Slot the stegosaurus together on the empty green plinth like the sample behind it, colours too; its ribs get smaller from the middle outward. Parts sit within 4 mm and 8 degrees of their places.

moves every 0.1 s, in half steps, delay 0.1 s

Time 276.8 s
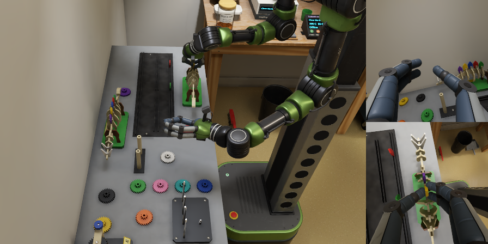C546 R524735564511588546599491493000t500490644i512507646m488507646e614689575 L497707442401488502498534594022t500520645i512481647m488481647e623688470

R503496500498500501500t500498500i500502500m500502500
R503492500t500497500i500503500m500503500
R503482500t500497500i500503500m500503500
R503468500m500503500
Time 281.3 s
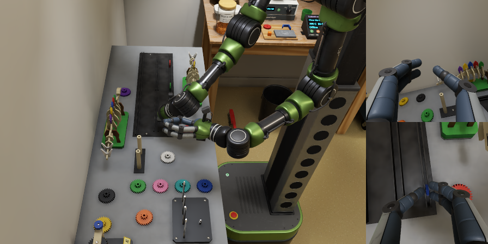C546 R500764501507588547600492499004t500489645i512510647m488510647e565670528 L497707442401488502498534594022t500520645i512481647m488481647e623688470

Rt500505500i500495500m500495500
R504496502t500503499i500497499m500497499
R502494503t500510495i500492496m500492496
R502488503t500517491i500487493m500487493
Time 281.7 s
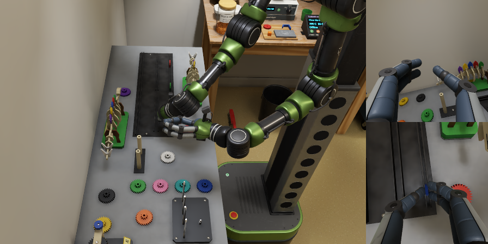C546 R500764501507588547600492499001t500490646i512508647m488508647e565670529 L497707442401488502498534594022t500520645i512481647m488481647e623688470

R501478502t500518490i500486493m500486493
R501478502t500518490i500485493m500485493
R501484502
Rt500517491
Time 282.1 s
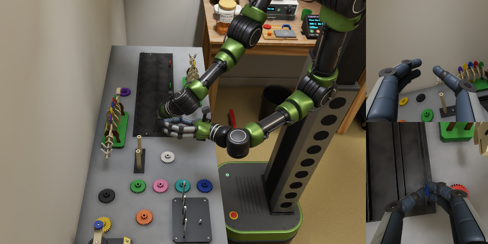C546 R500761501507588547600492499000t500492645i512508647m488508646e567672530 L497707442401488502498534594022t500520645i512481647m488481647e623688470

hold
hold
R506474508
R510450517501500502500
R521432544
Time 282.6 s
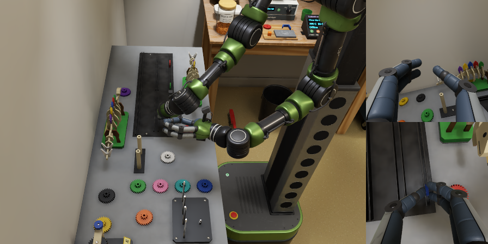C546 R500758501507588547600492499000t500492645i512508647m488508646e569674533 L497707441401488502498534594022t500520645i512481647m488481647e623688470

R534428572500502503500
R545426593
R548426606500504503500
R549426607501504502500
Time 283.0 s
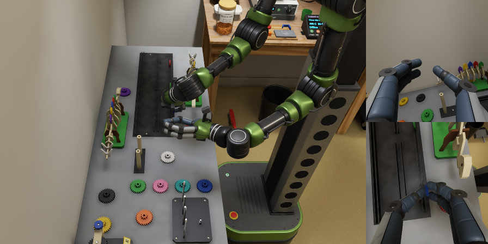C546 R505747512506588546600494498000t500492645i512508647m488508646e581684548 L497707442401488502498534594022t500520645i512481647m488481647e623688470

R549428607501504502500
R548428606501504502500
R548428606501504502500
R549428607501504502500
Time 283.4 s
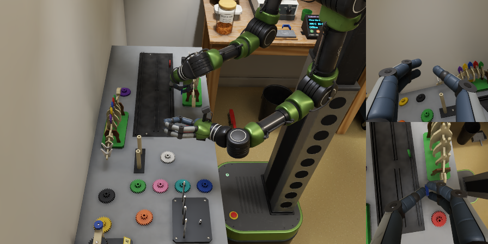C546 R512735529506589546600495496000t500492645i512508647m488508646e593689561 L497707442401488502498534594022t500520645i512481647m488481647e623688470

R551432609501504502500
R551438609501506502500
R548450606
R540478587501504502500
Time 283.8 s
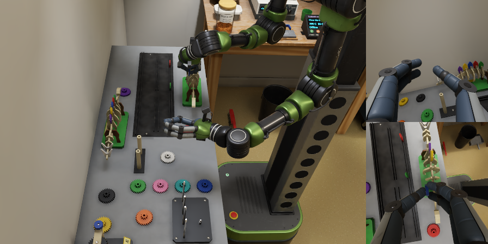C546 R520724547506589545600496494000t500492645i512508647m488508646e605690571 L497707442401488502498534594022t500520645i512481647m488481647e623688470

R532510566501502502500
R518534539
R510544517
R503534505
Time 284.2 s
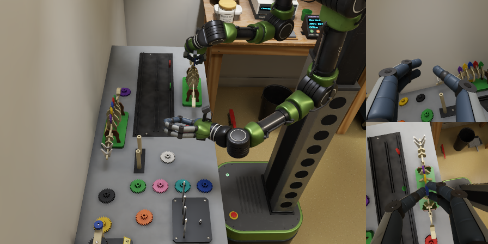C546 R525726557506589545600497493000t500492645i512508647m488508646e612689575 L497707442401488502498534594022t500520645i512481647m488481647e623688470

hold
hold
hold
hold
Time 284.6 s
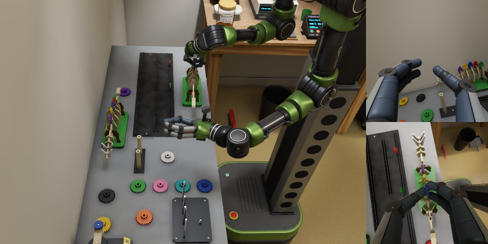C546 R525729558506589545600497493000t500492645i512508647m488508646e612689575 L497707442401488502498534594022t500520645i512481647m488481647e623688470

R503502500
R503504500498502501500
R503506500
R503508500
R503508500
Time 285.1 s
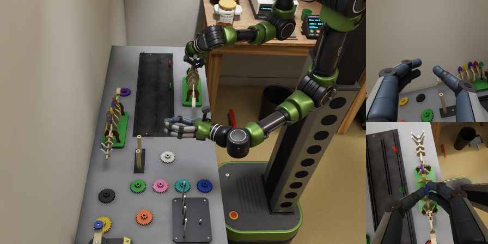C546 R525730558506589545600497492000t500492645i512508647m488508646e613689575 L497707442401488502498534594022t500520645i512481647m488481647e623688470

R503508500
R503508500
R501508502
R501508502
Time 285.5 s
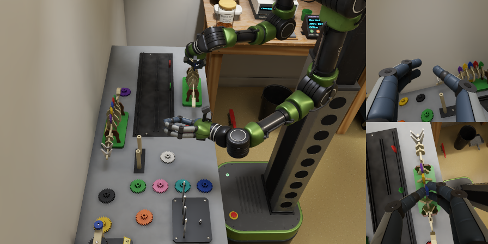C546 R525732558506589545600498492000t500492645i512508647m488508646e613689575 L497707442401488502498534594022t500520645i512481647m488481647e623688470

R501510502
R503510500
R500512500
R500512500501500494500t500516492i500484492m500484492
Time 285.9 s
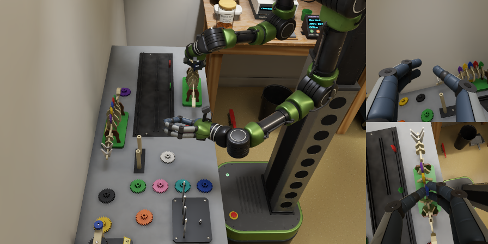C546 R525733558506589545600498492000t500492644i512508647m488508646e613689575 L497707442401488502498534594022t500520645i512481647m488481647e623688470

R497512500501498492500
R496510501500498490500
R496510501501500492500
R498508501501500494500
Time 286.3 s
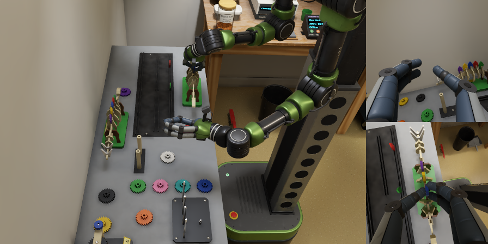C546 R524735557510589545599493492000t500492644i512508646m488508646e611689574 L497707442401488502498534594022t500520645i512481647m488481647e623688470

R501506502
hold
hold
R504502502t500508497i500492497m500492497
R501500502500500500500t500501500i500499500m500499500
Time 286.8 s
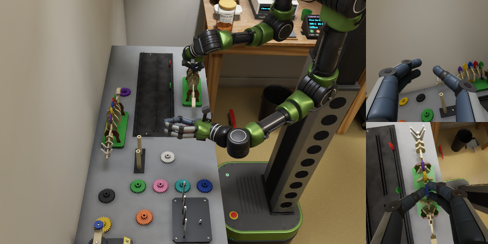C546 R524735557511588546599492492000t500491645i512508646m488508646e610689573 L497707442401488502498534594022t500520645i512481647m488481647e623688470

R501498502t500499500i500501500m500501500
R501496502t500497500i500503500m500503500
R503490500t500496499i500503499m500504499
R503482500t500495500i500505500m500505500
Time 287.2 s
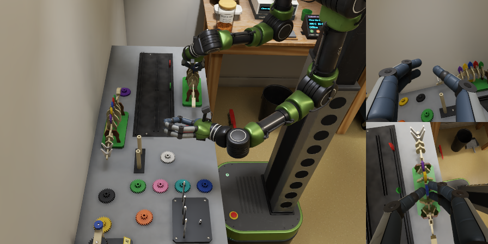C546 R524734557511588546599492492006t500488645i512511646m488511646e610690573 L497707442401488502498534594022t500520645i512481647m488481647e623688470

R503468500m500504500
R503458500i500503500
R503458500
R503464500
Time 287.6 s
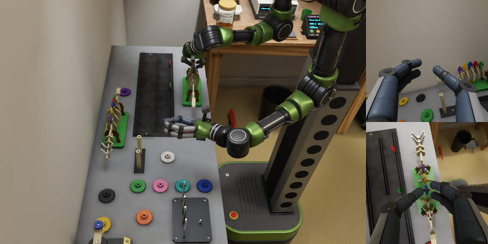C546 R524728557510588546599492492012t500485645i512514647m488515647e609690573 L497707442401488502498534594022t500520645i512481647m488481647e623688470

hold
hold
hold
hold
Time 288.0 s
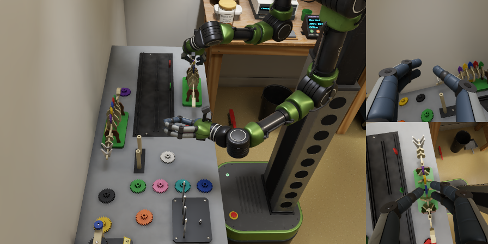C546 R524726557511588546599492492012t500485645i512515646m488515647e609690573 L497707442401488502498534594022t500520645i512481647m488481647e623688470

R495482513501502502500t500495501i500505500m500505500
R485470530503502500500t500490501i500509500m500509500
R469470559506502501500
R454486584510502500500i500506500
R446514597511504502500
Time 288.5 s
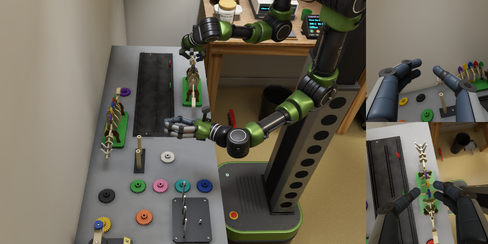C546 R520722563511587547599492491029t500476646i512522646m488522647e608690572 L497707442401488502498534594022t500520645i512481647m488481647e623688470

R446542600514506502500
R448562596512504503500
R450574592514504502500
R452578591511502502500
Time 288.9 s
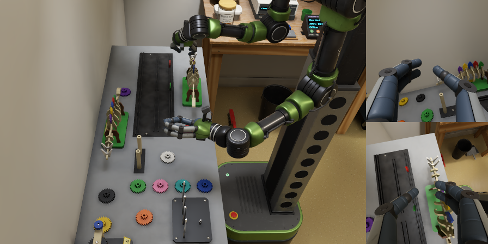C546 R511729579512584553599494488031t500475646i512524646m488524647e604690570 L497707442401488502498534594022t500520645i512481647m488481647e623688470

R453580590510502500500
R452580588510500500500
R453578583509500499500
R457572575507498500500
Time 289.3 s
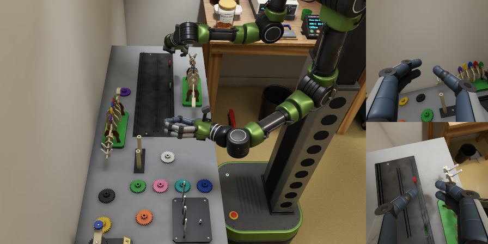C546 R503742594513581558599494486032t500475646i512524646m488524647e597689570 L497707442401488502498534594022t500520645i512481647m488481647e623688470

R466564563504498499500
R476556546504498499500
R485548528
R495534513
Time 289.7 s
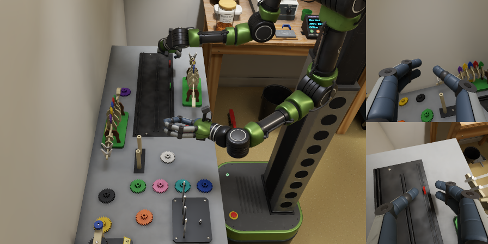C546 R497753604514579560599493486032t500475646i512524646m488524647e591689570 L497707442401488502498534594022t500520645i512481647m488481647e623688470

hold
hold
hold
hold
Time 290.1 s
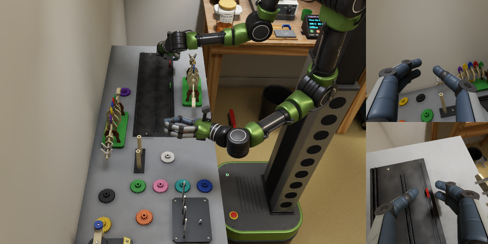C546 R496756605514578561599493486032t500475646i512524646m488524647e590689570 L497707442401488502498534594022t500520645i512481647m488481647e623688470

R502510499t500506499i500495500m500495500
R503520498
R503532498t500506500m500495500
R503538498t500505500i500495500m500495500
R503536498t500504500i500495500m500495500
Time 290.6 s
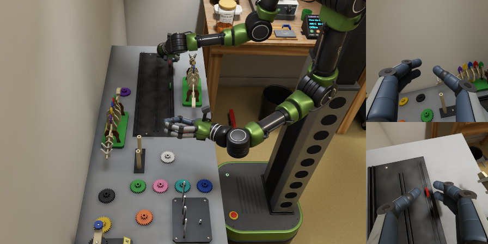C546 R496759605514578561599493486021t500481645i512520646m488519647e588688570 L497707442401488502498534594022t500520645i512481647m488481647e623688470

R503528498t500505500i500495500m500495500
R502516499t500505500i500495500m500495500
Rt500505500i500495500m500495500
Rt500505500i500495500m500495500
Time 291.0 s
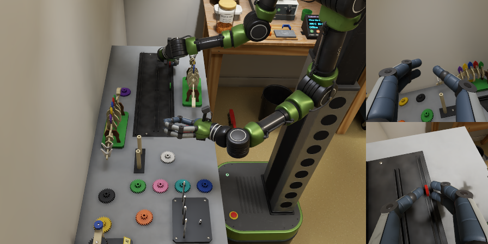C546 R497764605514578561599493486010t500486645i512514647m488513647e587688570 L497707442401488502498534594022t500520645i512481647m488481647e623688470

Rt500505500i500495500m500495500
Rt500505500i500495500m500495500
Rt500500499i500495500m500499500
R503496500t500504498i500497499m500496498
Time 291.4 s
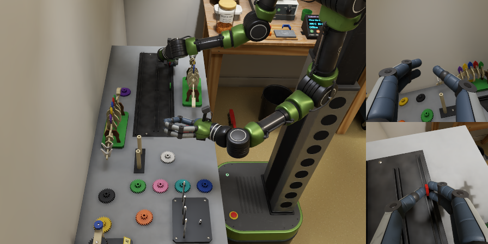C546 R497764605513578561599493486002t500490646i512509647m488510648e587688570 L497707442401488502498534594022t500520645i512481647m488481647e623688470

R503490500t500511495i500493497m500491496
R501482502t500518491i500489494m500486493
R501476502t500519490i500487493m500485493
R503482500i500486493
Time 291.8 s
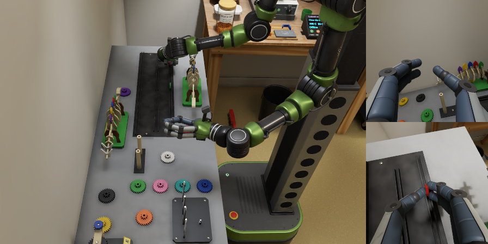C546 R497762605514578561599493486000t500492645i512508646m488509647e588688570 L497707442401488502498534594022t500520645i512481647m488481647e623688470

R502488499m500485493
hold
hold
hold
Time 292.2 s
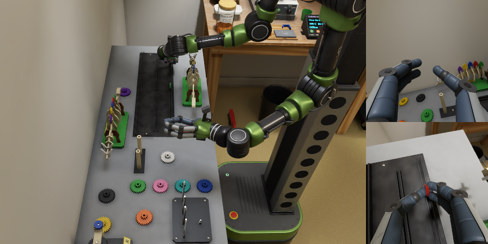C546 R497761605513578561599493486000t500492644i512508646m488509646e588688570 L497707442401488502498534594022t500520645i512481647m488481647e623688470

R505474494
R510448483
R523426457500498500500
R536418430
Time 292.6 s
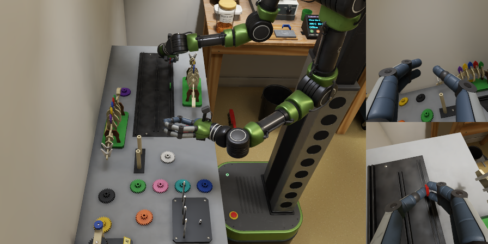C546 R498753601513578561599494487000t500492644i512508646m488509646e592689570 L497707442401488502498534594022t500520645i512481647m488481647e623688470

R545416411
R548416402500500497500
R551416400500500497500
R550416398
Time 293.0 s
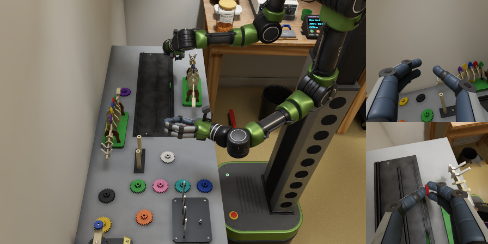C546 R505741587513578561599493488000t500492644i512508646m488509646e600690569 L497707442401488502498534594022t500520645i512481647m488481647e623688470

R550416398502498499500
R552418397
R553422396
R554426393502500496500
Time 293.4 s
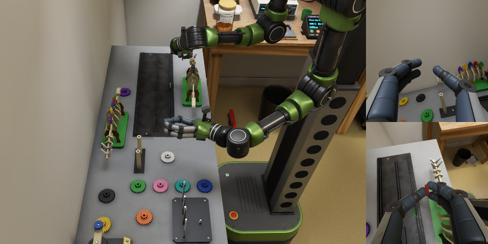C546 R515725568512578562599493489000t500492644i512508646m488509646e602690569 L497707442401488502498534594022t500520645i512481647m488481647e623688470

R554438390
R551458392
R541500417502500499500
R528542446t500516492
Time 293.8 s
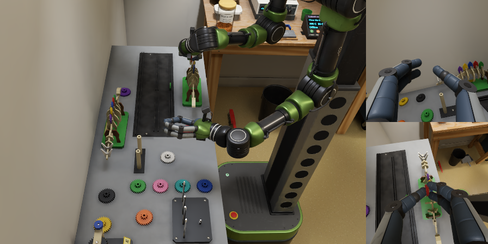C546 R522720553513577562599492490000t500492644i512508646m488509646e600690567 L497707442401488502498534594022t500520645i512481647m488481647e623688470

R514562475
R506562491
R503542498
R503522500
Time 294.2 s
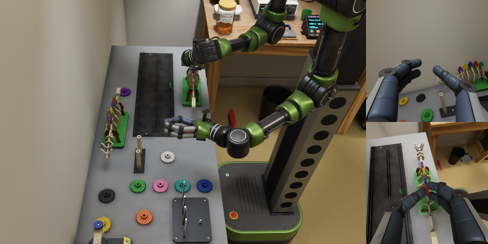C546 R523730549513577563599492489000t500492644i512508646m488509646e600690567 L497707442401488502498534594022t500520645i512481647m488481647e623688470

hold
hold
hold
R502502499499502498500
R502504499499504498500
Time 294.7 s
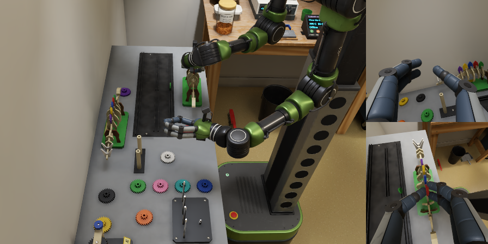C546 R523730549513577563599492489000t500492644i512508646m488509646e600690567 L497707442401488502498534594022t500520645i512481647m488481647e623688470

R502508499499504498500
R501508502
R501508502
R504508502
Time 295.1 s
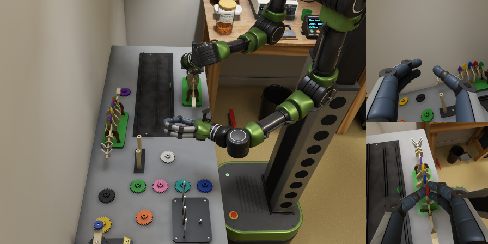C546 R523731549515577562599491488000t500492644i512508646m488509646e600689566 L497707442401488502498534594022t500520645i512481647m488481647e623688470

R504510502
R504510502i500485493
R501508502
R501510502
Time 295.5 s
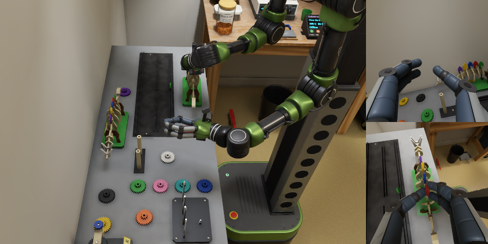C546 R523733549515577562599491487000t500492644i512508646m488509646e600689566 L497707442401488502498534594022t500520645i512481647m488481647e623688470

R501510502
R504510502
R504510502
R503512505496500501500
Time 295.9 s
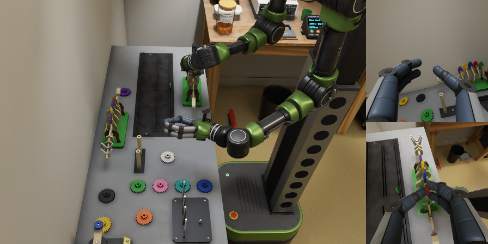C546 R523734549515577562599491488000t500492644i512508646m488509646e600689566 L497707442401488502498534594022t500520645i512481647m488481647e623688470

R503514505
R503510505
hold
R502504503498500501500
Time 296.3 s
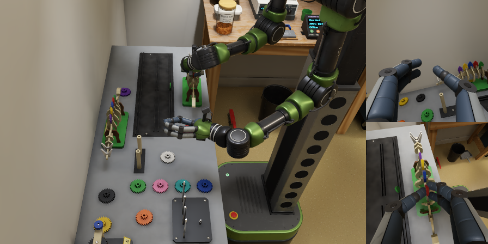C546 R523736550515578561599491488000t500492644i512508646m488509646e600690567 L497707442401488502498534594022t500520645i512481647m488481647e623688470

hold
hold
hold
R501502502t500508497i500492497m500492497
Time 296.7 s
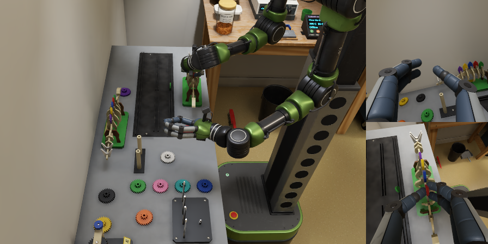C546 R523736550514578561599491488000t500492644i512508646m488509646e600690567 L497707442401488502498534594022t500520645i512481647m488481647e623688470

R501500502t500499500i500499500m500499500
R501498502t500498500i500501500m500501500
R501496502t500498500i500503500m500503500
R503490500t500497500i500504500m500504500
R503482500t500496500i500505500m500505500
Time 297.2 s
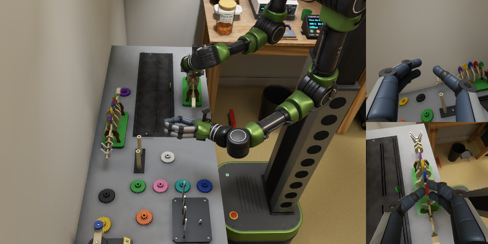C546 R523735550515578560599491488005t500489645i512511647m488512647e600690567 L497707442401488502498534594022t500520645i512481647m488481647e623688470

R503468500t500496500
R503458500m500502500
R503458500t500498501
R503466500
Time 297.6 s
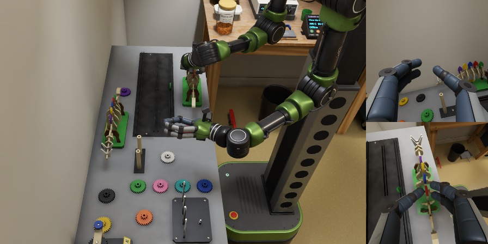C546 R523730550514578560599491488012t500485645i512514647m488515647e600690567 L497707442401488502498534594022t500520645i512481647m488481647e623688470

R501478502
hold
hold
hold
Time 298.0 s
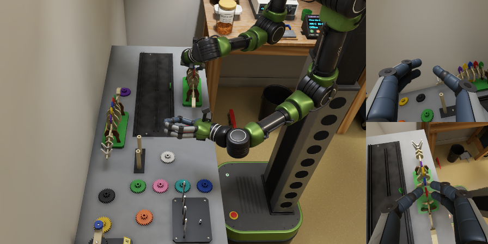C546 R523727550514578560599491488013t500484646i512515647m488515647e600690567 L497707442401488502498534594022t500520645i512481647m488481647e623688470

hold
R486484508497498500500t500496500i500504500m500503500
R467476516494496502500t500491500i500509500m500509500
R441488527488494504500i500509500
